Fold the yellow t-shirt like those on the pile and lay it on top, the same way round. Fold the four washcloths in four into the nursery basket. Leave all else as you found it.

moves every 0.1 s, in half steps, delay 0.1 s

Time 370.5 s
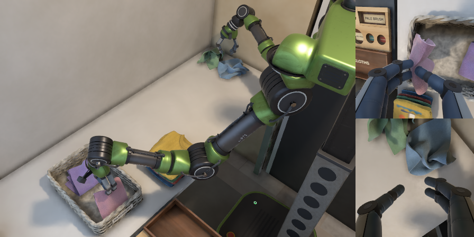C546 R572766636500600500600500503037t500472646i512526647m488526647e627735563 L442764416517597484429523567001t500508642i512489645m488490645e526733423

L530474472496500495500
L535488468496500495500
L541496463495500494500
L546500459495500494500
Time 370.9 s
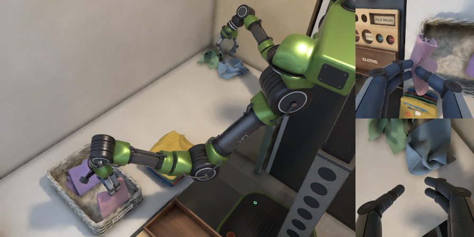C546 R572766636500600500600500503037t500472646i512526647m488526647e627735563 L446760412519597482430526566001t500508642i512489645m488490645e527734422

L548504456495500494500
L548506456495500494500
L544506458493500493500
L541508463493500493500
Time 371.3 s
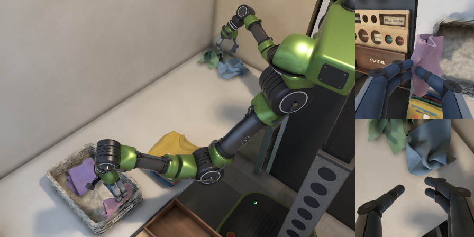C546 R572766636500600500600500503037t500472646i512526647m488526647e627735563 L453761405522595480431530566001t500508642i512489645m488490645e530736421

L533516470493500493500
L527526475493500493500
L521540481491498491500
L519550484491498491500
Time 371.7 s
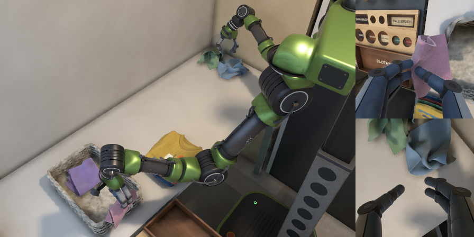C546 R572766636500600500600500503037t500472646i512526647m488526647e627735563 L458763401526594476432535564001t500508642i512489645m488490645e533738420

L514554488491500491500
L511550491493500493500
L504542498493500493500
L497532505493500493500
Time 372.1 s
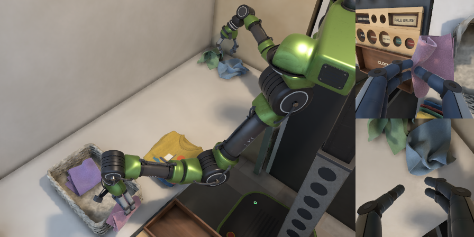C546 R572766636500600500600500503037t500472646i512526647m488526647e627735563 L460771399530591472434541563001t500508642i512489645m488490645e535739420

L485524514492500494500
L477518523492500494500
L469514530493500495500
L463512535495500494500m500520490
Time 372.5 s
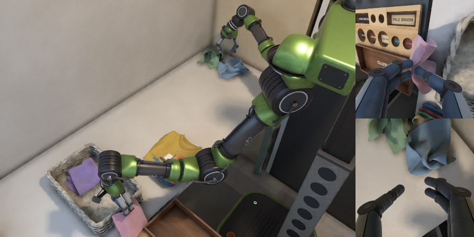C546 R572766636500600500600500503037t500472646i512526647m488526647e627735563 L458775401534589469435546561001t500508642i512489645m488490645e534738422

L462512537
L464510538495500497500
L466512535495500497500
L467510533
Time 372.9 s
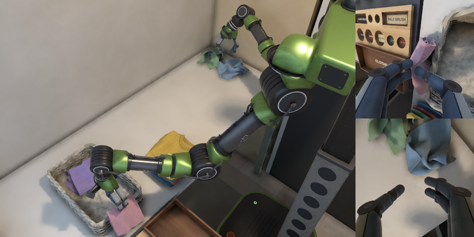C546 R572766636500600500600500503037t500472646i512526647m488526647e627735563 L452777406536587467437549560001t500508642i512489646m488490645e528735424

L467512533497500498500
L467510533497500498500
L467512533
L468510531498500499500
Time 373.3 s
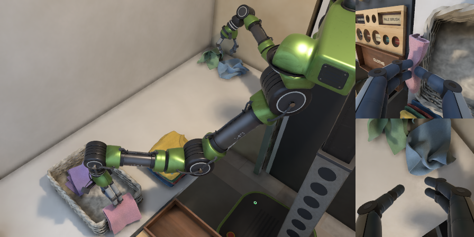C546 R572766636500600500600500503037t500472646i512526647m488526647e627735563 L447778411538586465438552559001t500508642i512489646m488490645e523731426

L469512530
L470514528
L473518528500500500500
L473522528
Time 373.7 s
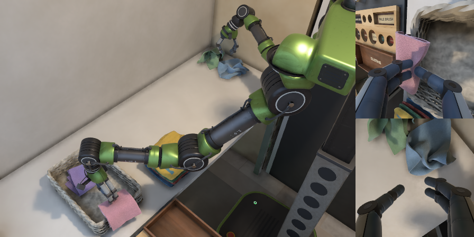C546 R572766636500600500600500503037t500472646i512526647m488526647e627735563 L442780416538585464438553558001t500508642i512489646m488490645e518727428

L474528526
L476530524
L481530521
L485524514
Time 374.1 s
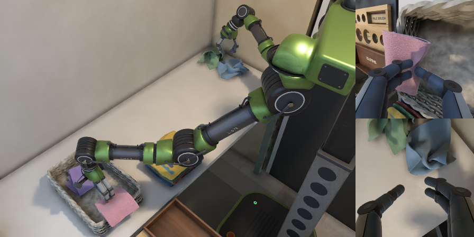C546 R572766636500600500600500503037t500472646i512526647m488526647e627735563 L438784420539585464438553558001t500508642i512489646m488490645e514723430

L491516509
hold
hold
hold
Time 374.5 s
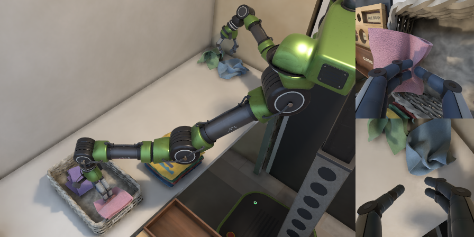C546 R572766636500600500600500503037t500472646i512526647m488526647e627735563 L436787422539585464438553558001t500508642i512489646m488490645e511721431

hold
hold
hold
hold
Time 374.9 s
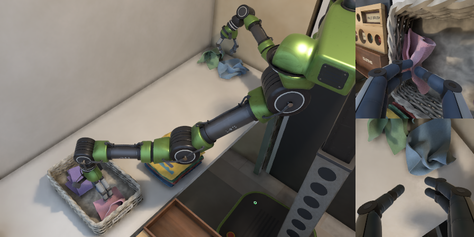C546 R572766636500600500600500503037t500472646i512526647m488526647e627735563 L436787422538585464438553558001t500508642i512489646m488490645e511721431

hold
hold
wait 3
L499502502
L495506507
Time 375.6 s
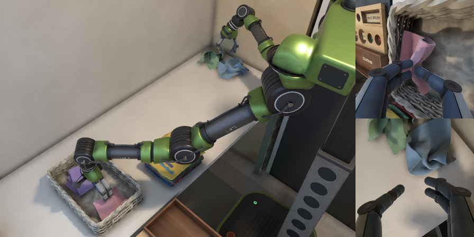C546 R572766636500600500600500503037t500472646i512526647m488526647e627735563 L436787422538585464438553558001t500508642i512489646m488490645e511721431

L489512512502500501500
L484516516
L479520519503500502500
L477522523502500504500
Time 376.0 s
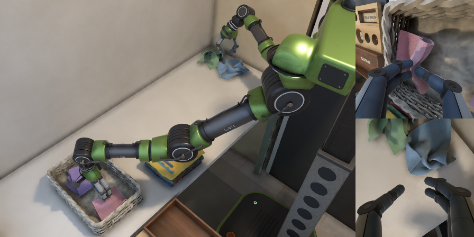C546 R572766636500600500600500503037t500472646i512526647m488526647e627735563 L434789423538585465438552559001t500508642i512489646m488490645e509719431

L476524524502500504500
L476522524504500505500
L477520523504500505500
L481520521504500508500
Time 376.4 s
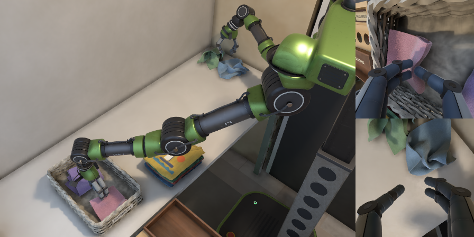C546 R572766636500600500600500503037t500472646i512526647m488526647e627735563 L430792427537586466437550559001t500508642i512489646m488490645e504712433

L481520521505500511500
L481520521506500512500
L481520521505500513500
L482518519507502515500
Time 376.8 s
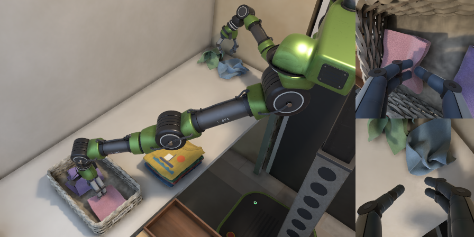C546 R572766636500600500600500503037t500472646i512526647m488526647e627735563 L427796430533589468435546561001t500508642i512489646m488490645e500705434

L483518517506502516500
L484516516505502513500
L489512512504500512500
L491508509503500510500
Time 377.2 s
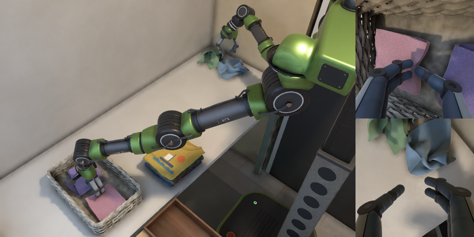C546 R572766636500600500600500503037t500472646i512526647m488526647e627735563 L424798433526592470433540562001t500508642i512489646m488490645e500706434

hold
hold
hold
hold
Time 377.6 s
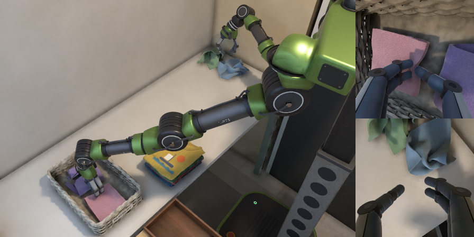C546 R572766636500600500600500503037t500472646i512526647m488526647e627735563 L423799434523593471431537563001t500508642i512489646m488490645e502708435

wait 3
L502498501
hold
hold
Lt500479488i500521490m500519491
L502496501503500500500t500481490i500519491m500517492
L502496501504500501500t500485493i500515493m500513494
L500494500t500486494i500514494m500512495
L500496500504500501500t500491497i500510496m500508497
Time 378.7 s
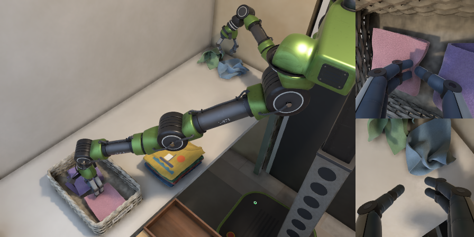C546 R572766636500600500600500503037t500472646i512526647m488526647e627735563 L422799434523593472431536563002t500508642i512489646m488490645e502708435

L499496502504500501500t500501501i500501499m500500499
L499496502t500509503i500496501m500495501
L499494502504500501500t500510503i500494501m500494501
L500494500504500501500t500511502i500492501m500492501
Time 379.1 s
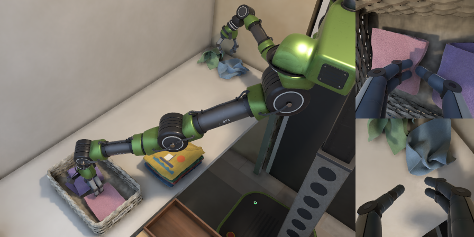C546 R572766636500600500600500503037t500472646i512526647m488526647e627735563 L422798435523594474431535564006t500511644i512487646m488488646e502708434

L500494500t500506501i500495501m500495501
L502496501504498501500t500504500i500496500m500496500
L500496503504498501500t500503500i500497500m500497500
L500496503t500503500i500497500m500496500
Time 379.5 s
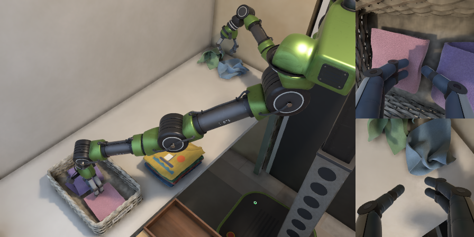C546 R572766636500600500600500503037t500472646i512526647m488526647e627735563 L422798435523594476431533564023t500521646i512481647m488481647e502708434

L499496502504500501500t500503500i500497500
L500496500504500501500t500503500i500496500m500496500
L500496500504500501500
hold
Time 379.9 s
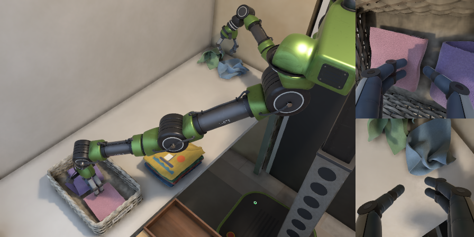C546 R572766636500600500600500503037t500472646i512526647m488526647e627735563 L421797436523595478431532565030t500524646i512477647m488477647e502708433

L502496501t500501500
L503492500503500502500
L503484500505500503500t500501500m500499500
L504472498505500506500
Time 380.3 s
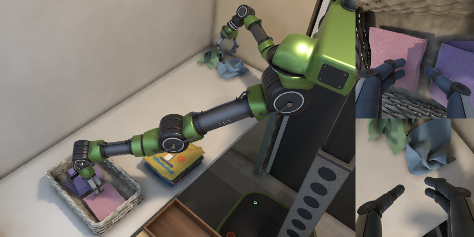C546 R572766636500600500600500503037t500472646i512526647m488526647e627735563 L421797436522595479431531565034t500526646i512475647m488475647e502709433

L505460496509500509500i500499500
L505452496509500511500
L508446496511500512500
L511440495512500511500
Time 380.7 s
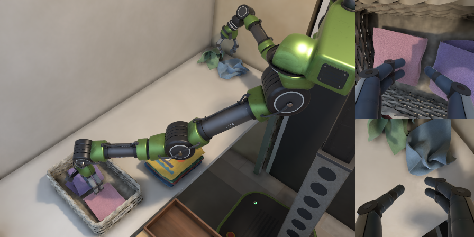C546 R572766636500600500600500503037t500472646i512526647m488526647e627735563 L421792435518597483429525566035t500527646i512474647m488474647e508717432

L516434492512500511500
L522426489512500511500
L526420487512500514500t500501500
L531420487512500514500
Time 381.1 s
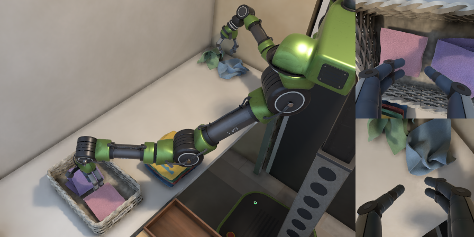C546 R572766636500600500600500503037t500472646i512526647m488526647e627735563 L423782435512599489428517568035t500527646i512474647m488474647e515724430

L532424486512500511500
L528436488509500509500
L522452489508500506500
L513470495
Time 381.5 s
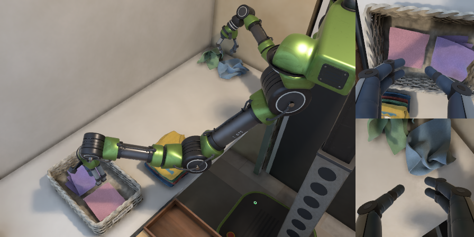C546 R572766636500600500600500503037t500472646i512526647m488526647e627735563 L427770433505600495427507568036t500527646i512474647m488474647e521730428

hold
hold
hold
hold
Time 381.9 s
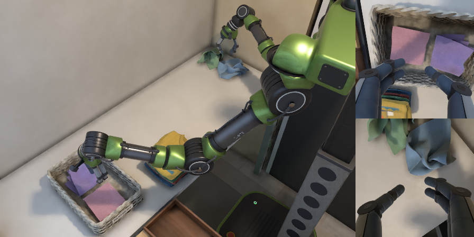C546 R572766636500600500600500503037t500472646i512526647m488526647e627735563 L428767433504600497427505568036t500527646i512474647m488474647e523731427

R501498498 L507496505
R500494500500498500500 L512492511500502500500
R499488502501494498500 L522486525500504503500
R497482505501492498500 L531480539
R495478507501488498500 L541472556502506504500
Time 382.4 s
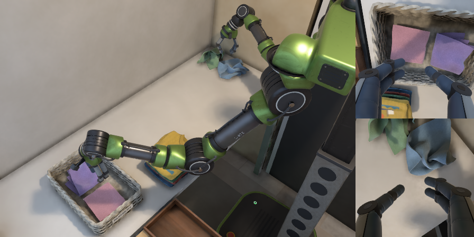C546 R572765636500600500600500504037t500472646i512526647m488526647e627734563 L429766434504600497428505569036t500527646i512474647m488474647e523732427

R493472510500486497500 L550468567503508502500
R492468511500484497500 L561462577503510502500
R491464513500482497500 L565460585503510502500
R490460515501480496500 L572456589503510502500
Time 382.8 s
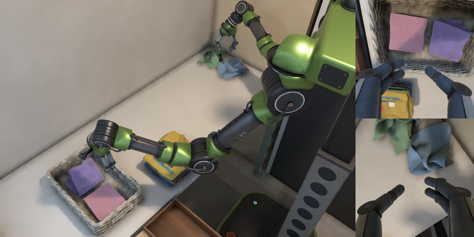C546 R571762638502600500599498511037t500472646i512526647m488526647e625732566 L436761443502600498430503572036t500527646i512474647m488474647e528735431

R490458515501480496500 L575456595503512502500
R488456514501480496500 L577456596503512500500
R488456514501480496500 L580458595503514500500
R487456515502478497500 L578462591503512500500
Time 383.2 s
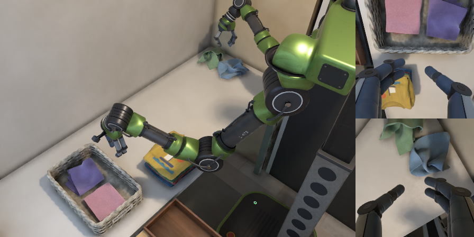C546 R569756640504600501598496521037t500472646i512526647m488526647e622727571 L447755458500600499434501576036t500527646i512474647m488474647e534739436

R487458515502478497500 L577466586503514500500
R488462516502480497500 L574470579502514501500
R487462515501482496500m500501500 L575472575500514500500
R487466515502482497500 L574476572500514500500
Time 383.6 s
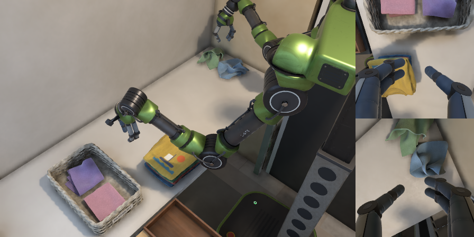C546 R567749643505600502595494532037t500472646i512526647m488526647e619722576 L458749471500600500440500580036t500527646i512474647m488474647e539741440

R487466515504482498500t500499500i500501500m500502500 L574476572501516498500
R486466517506480499500 L576478573501516498500
R486466517507480500500i500502500 L579478572501518498500
R482466519509478501500 L579478572501518498500
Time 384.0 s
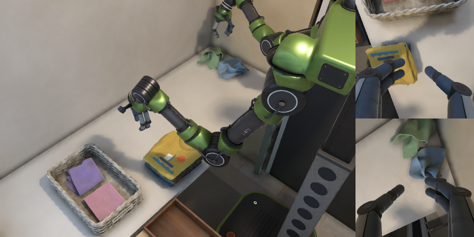C546 R565744645507600504591492540038t500472646i512527647m488527647e616717579 L469745483500600500446500584036t500527646i512474647m488474647e543742444

R482466519510478502500t500499500 L580480571501520498500
R481466521512478504500 L580480571501520498500
R482468519515478503500t500499500m500501500 L578482570500522500500
R483468520515480503500 L578484570500522500500
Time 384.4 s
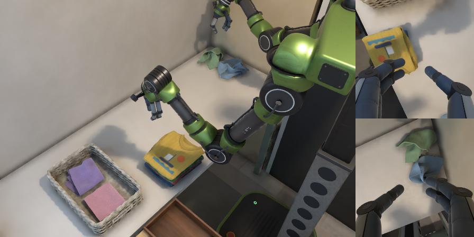C546 R562739649505599510586491550040t500471646i512528647m488528647e614713582 L481742494500600500455500589036t500527646i512474647m488474647e547743448

R486472517512482504500t500499500i500501500m500502500 L577486568500520500500
R487476515510484502500 L575486567501520498500
R489478512509486504500t500498500i500502500 L574488565501520498500
R491484509508488503500 L576488566501522498500
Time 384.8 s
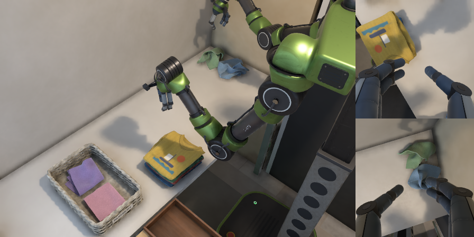C546 R559735652502599517581488558042t500470646i512529647m488529647e612710583 L492740505500600500465500594036t500527646i512474647m488474647e550743452

R494488505506492502500 L578490567501522498500
L580490571500524500500
R499496502 L581490572500524500500i500499500m500499500
L581490572500524500500
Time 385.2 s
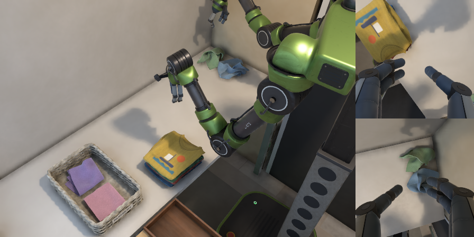C546 R558732653500598520578487562044t500469646i512530647m488530647e611709584 L503738515500600500476500597036t500527646i512474647m488474647e553743456

L579492568501524498500
L574492562501524498500
L567494554501520498500
L553496542501516498500
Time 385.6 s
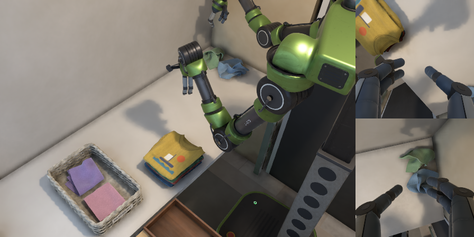C546 R558732654500598521578487562044t500469646i512530647m488530647e611709584 L515737526500600500489500599037t500527646i512473647m488473647e556742461

L538498529500512500500
L523498516
L511498508
hold
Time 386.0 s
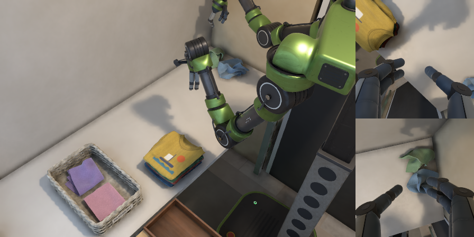C546 R558732654500598521578487562044t500469646i512530647m488530647e611709584 L522736532500600500496500600037t500527646i512473647m488473647e557741464

hold
hold
L501502498
R502504497 L501506498
R502514497e500516500 L501516496e500516497
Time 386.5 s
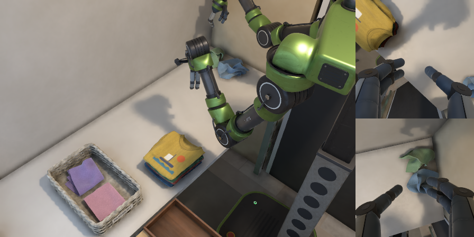C546 R558732654500598521578487562044t500469646i512530647m488530647e611709584 L523736533500600500497500600037t500527646i512473647m488473647e557741465

R501528498e500530500 L501530496e498530499
R501544498e500546500 L501544496e498546499
R501556498e500556500 L501556498e501556498
R501568498e501562498 L501568498e503562495
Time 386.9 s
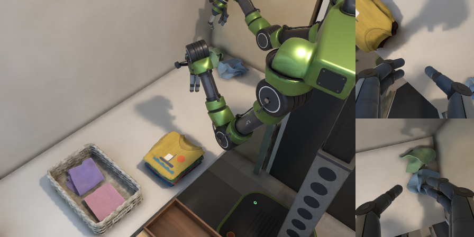C546 R558737654500598521578487562044t500469646i512530647m488530647e611712584 L523741533500600500497500600037t500527646i512473647m488473647e557745464

R501570498e502566497 L501570498e505564493
R501566498e501564498 L501568498e503562495
R500562497e501562498 L501562498e501560498
R500560497e500560500 L501562498e501560498
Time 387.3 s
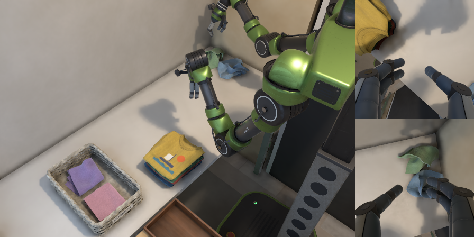C546 R558747654500598521578487562044t500469646i512530647m488530647e612721583 L523751533500600500497500600037t500527646i512473647m488473647e558754464

R501562496e501562498 L501562498e501560498
R502558497e500560500 L501558498e500560500
R502558497e500560500 L501558498e500560500
R501558498e500560500 L501560498e500560500
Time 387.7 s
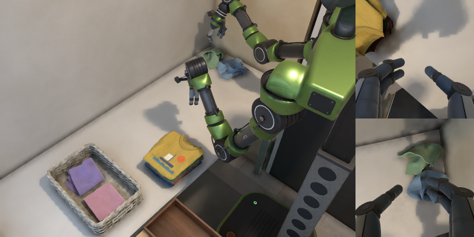C546 R558756654500598521578487562044t500469646i512530647m488530647e612731583 L523760533500600500497500600037t500527646i512473647m488473647e558763464

R501558498e500560500 L501558498e500560500
R501558498e500560500 L501558498e498560499
R501560498e500560500 L500560497e498560499
R501558498e500560500 L500558497e498560499
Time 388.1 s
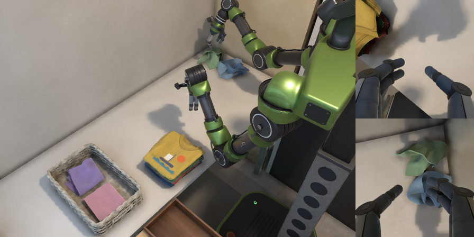C546 R558765654500598521578487562044t500469646i512530647m488530647e612740583 L523769533500600500497500600037t500527646i512473647m488473647e558772464

R501558498e500560500 L500560497e498560499
R501558498e500560500 L501560498e500560500
R501560498e500560500 L501560498e500560500
R501558498e500560500 L501558498e500560500
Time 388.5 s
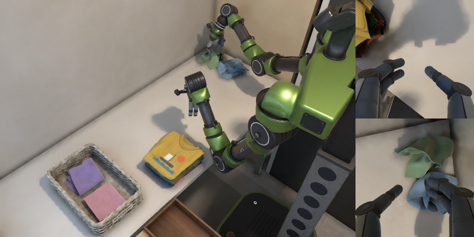C546 R558774654500598521578487562044t500469646i512530647m488530647e612749583 L523778533500600500497500600037t500527646i512473647m488473647e558781464

R500552497e499558502 L501552498e498558503
R500542497e498550503 L501542498e495552507
R500526497e499536502 L501528498e495536507
hold
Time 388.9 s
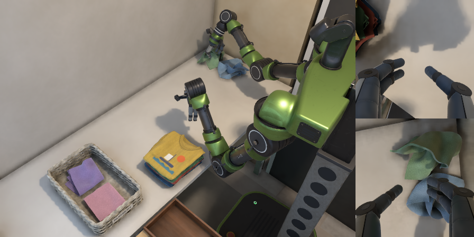C546 R558782654500598521578487562044t500469646i512530647m488530647e612757584 L523786533500600500497500600037t500527646i512473647m488473647e558790464

R501504498
hold
hold
R502506501499496502500
R502514501496492499500t500501500i500499500
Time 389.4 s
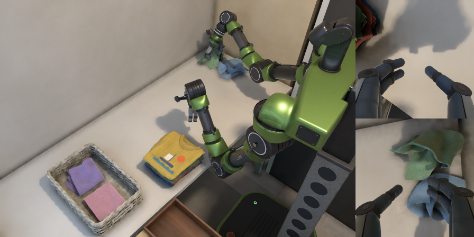C546 R558783653500598521578487562044t500469646i512530647m488530647e611760584 L523787533500600500497500600037t500527646i512473647m488473647e557793465

R504526505491486499500
R504538508488482496500
R504548512483476496500
R505554513481474496500m500499500
